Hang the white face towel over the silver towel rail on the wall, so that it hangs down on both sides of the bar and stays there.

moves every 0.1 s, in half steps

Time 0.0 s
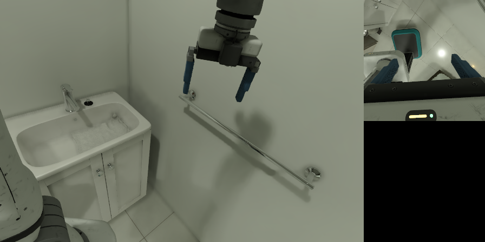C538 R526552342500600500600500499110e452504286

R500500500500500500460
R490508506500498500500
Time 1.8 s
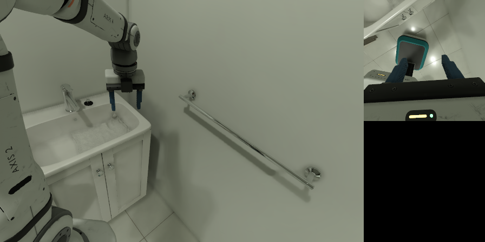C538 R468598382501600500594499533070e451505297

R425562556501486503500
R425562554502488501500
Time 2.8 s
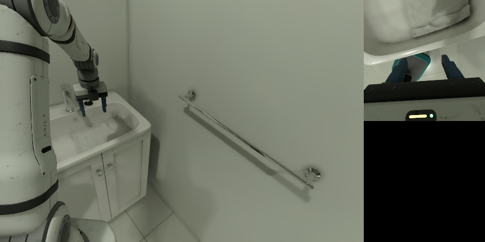C538 R428631410501600499583500555070e439519335

R428566553502486501500
R434574550502488501500
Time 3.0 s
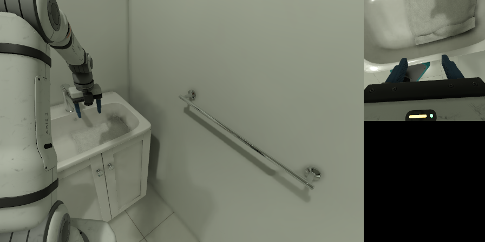C538 R418640417501600500580500560070e435525342

R441582542502488501500
R451592535502486501500
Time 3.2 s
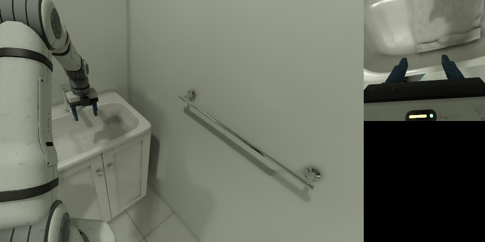C538 R412649421501600500577500564070e431531349

R460598529499486502500
R470590523499488502500
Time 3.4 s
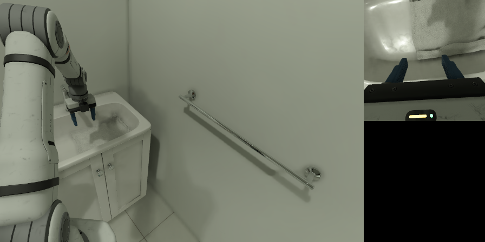C538 R408660424500600499574501567070e428538355

R478570516502492501500
R487540509502494501500
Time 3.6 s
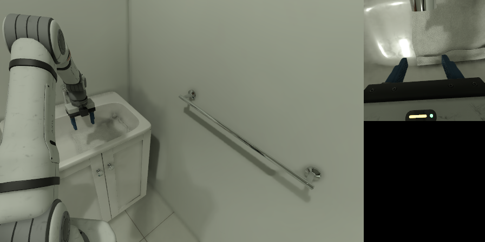C538 R406666425500600499572500570070e425544360

R496514504502498501500
hold
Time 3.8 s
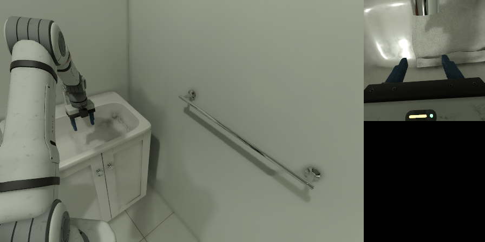C538 R405667426500600500571500570070e425545361

hold
hold
hold
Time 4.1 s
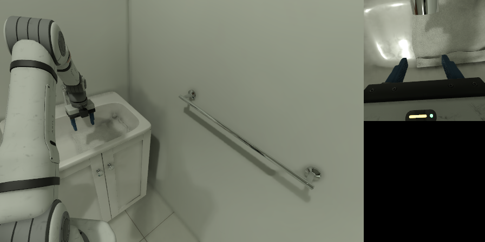C538 R405667426500600500572500570070e425545360

R500520500
R498544499
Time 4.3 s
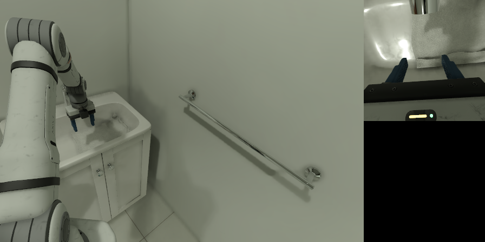C538 R405668426500600500572500570070e425546361

R497570501
R496586503
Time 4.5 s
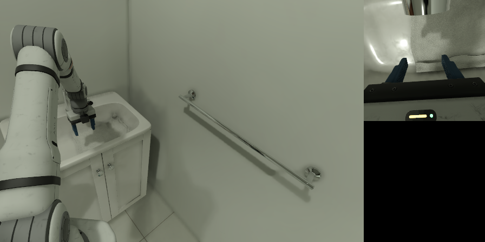C538 R405676426500600500572500570070e424550364

R497596501
R497594501
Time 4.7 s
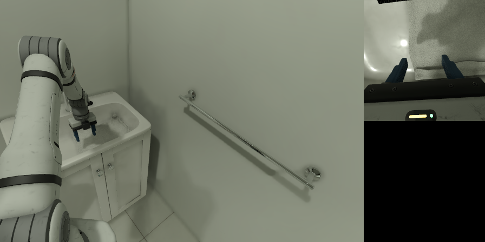C538 R405689426500600500572500570070e422557368

R497576501
R497554501
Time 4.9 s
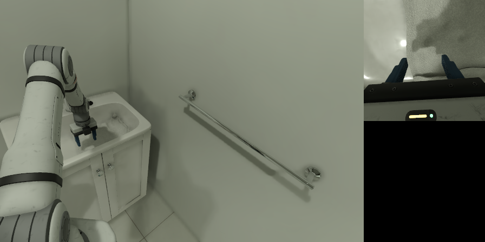C538 R404696427500600500572500570070e421563371

R498526499
R499508497
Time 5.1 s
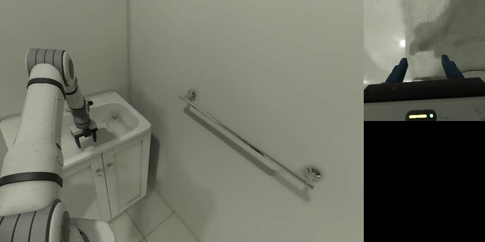C538 R404698426500600500572500570070e421566372

hold
hold
R500502500
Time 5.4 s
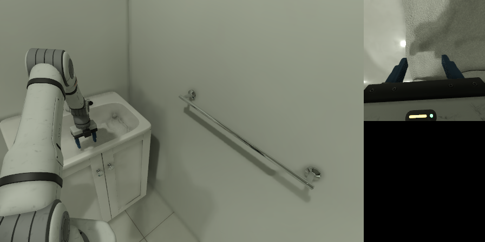C538 R404698426500600500572500570070e421566372

R500518500
R499534502
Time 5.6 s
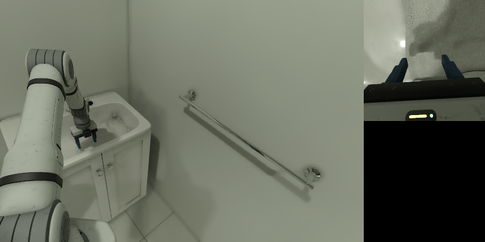C538 R404699426500600500572500570070e421567372

R499536502
R499528502
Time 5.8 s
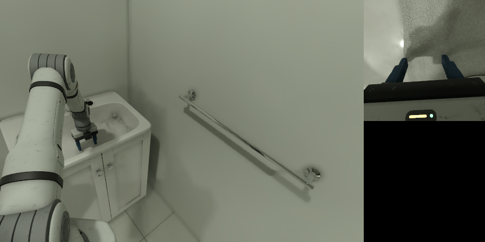C538 R404704427500600500572500570070e420571373

R500516500
R500508500
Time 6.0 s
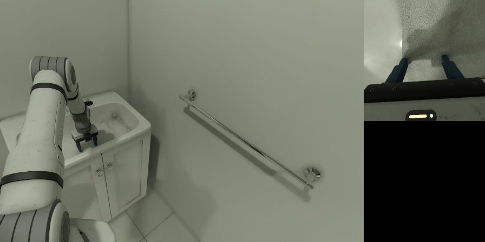C538 R404706427500600500572500570070e420572374

R501506498
R501506498
